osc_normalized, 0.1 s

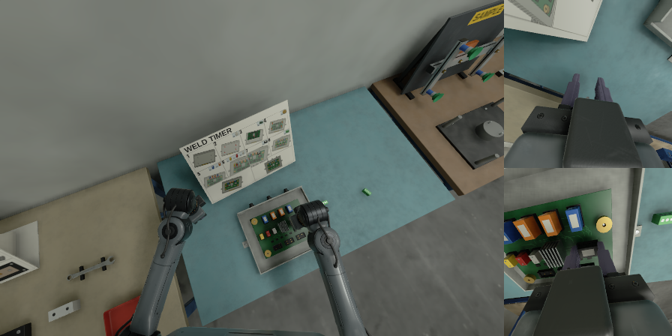R 313 -177 895, 0 0 -100, 43 -90 0, 35. L 330 209 937, 0 0 -100, -73 -68 0, 32. Base. Camera 216 2 1714, 36 1 -93, 3 -100 0

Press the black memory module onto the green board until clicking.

[0.000, 0.000, 0.000, 0.000, 0.000, 0.000, -0.06, 0.000, 0.000, 0.000, 0.000, 0.000, 0.000, 0.33, 0.000, 0.000, 0.000]
